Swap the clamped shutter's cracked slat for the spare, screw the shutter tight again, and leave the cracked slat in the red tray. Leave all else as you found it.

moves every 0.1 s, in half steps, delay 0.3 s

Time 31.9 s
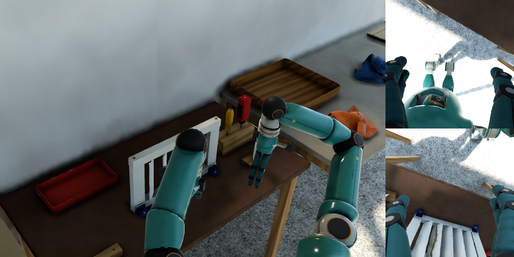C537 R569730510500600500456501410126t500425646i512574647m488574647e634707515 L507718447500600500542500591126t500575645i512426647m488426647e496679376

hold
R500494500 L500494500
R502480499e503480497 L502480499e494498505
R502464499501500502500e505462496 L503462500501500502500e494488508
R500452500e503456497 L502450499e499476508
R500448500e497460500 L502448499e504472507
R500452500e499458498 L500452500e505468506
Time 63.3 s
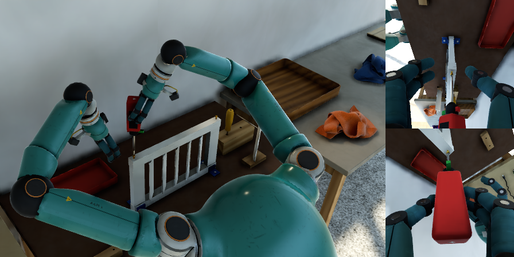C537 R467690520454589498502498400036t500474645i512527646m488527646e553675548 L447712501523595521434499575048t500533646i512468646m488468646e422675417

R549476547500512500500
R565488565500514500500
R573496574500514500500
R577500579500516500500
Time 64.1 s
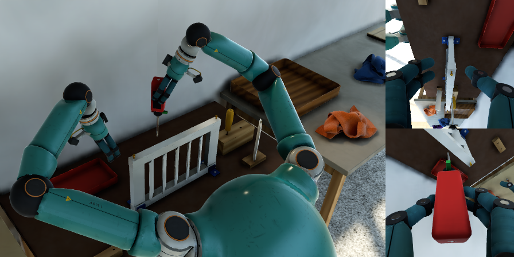C537 R486683540455589505487499401036t500474645i512527646m488527646e569674555 L447712501523595521434499575048t500533646i512468646m488468646e422675417

R576498577500516497500
R575498576502516499500
R575500576502516499500
R576500577500516500500
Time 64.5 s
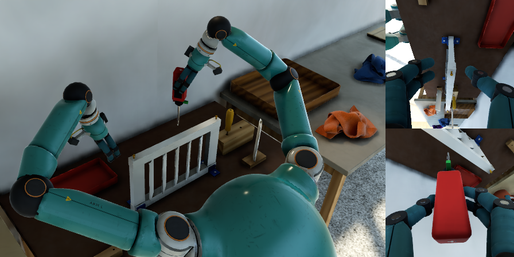C537 R503683557457590509475498403036t500474645i512527646m488527646e585676559 L447712501523595521434499575048t500533646i512468646m488468646e422675417

R575500576500516500500
R575498576500516497500
R575498576500516497500
R576498577500516500500
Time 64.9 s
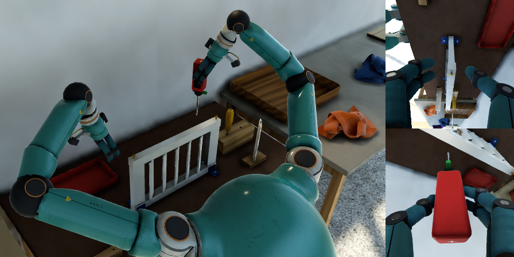C537 R519683574458590515464498407036t500474645i512527646m488527646e599679560 L447712501523595521434499575048t500533646i512468646m488468646e422675417

R575498576500516500500
R576500577502518499500
R572502575502518499500
R568510571502516499500
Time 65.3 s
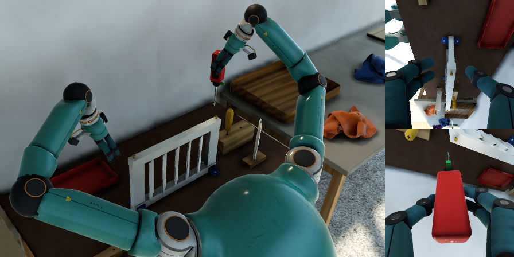C537 R536683591461590519453498412036t500474645i512527646m488527646e610680559 L446712501523595521434499575048t500533646i512468646m488468646e422675417

R564522566502516499500
R556540560502516499500
R549556556502516499500 L503502503
R541574547500516500500e540522491 L520510520498500501500
